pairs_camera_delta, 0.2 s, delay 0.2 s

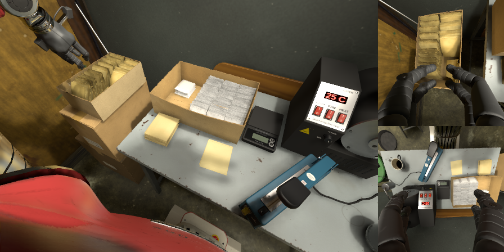R 268 -184 204, 0 61 79, -88 -37 29, 126, tips 18 -74 147, 18 74 147, -18 74 147, -18 -74 147. L -390 -233 565, -6 20 98, 88 48 -4, 19, tips 18 17 147, 18 -17 146, -18 -17 147, -18 17 147. Camera 572, 0 -61 -79

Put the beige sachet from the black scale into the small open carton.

done
